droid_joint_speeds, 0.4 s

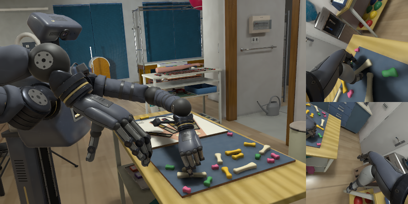R joints 37 120 -27 122 105 -53 20, 398 -434 250, 0 0 -100, 100 0 0, 96, tips 15 -12 123, 21 106 124, 4 106 125, -13 107 122, -28 104 102. L joints 74 12 -81 82 79 -54 -27, 545 -108 36, 20 0 -98, -1 100 0, 19, tips 15 -23 124, 15 -71 125, 6 -44 74, -10 -40 66, -22 -39 60. Torso joints 549. Base. Camera 542 -878 463, -14 96 -23, 99 12 -8

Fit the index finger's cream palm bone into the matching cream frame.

[0.00, 0.00, 0.00, 0.00, 0.00, 0.00, 0.00, 0.00, 0.000, 0.000, 0.000, 0.000, 0.000, 0.000, 0.000, 0.000, 0.000, 0.000, 0.000, 0.000, 0.000, 0.000, 0.000, -0.03, -0.01, -0.01, -0.02, -0.02, 0.03, -0.02, 0.80, 0.000, 0.000, 0.000, 0.000, 0.000, 0.000, 0.000, 0.000, 0.000, 0.000, 0.000, 0.000, 0.000, 0.000, 0.000, 0.000, 0.000, 0.000, 0.000]
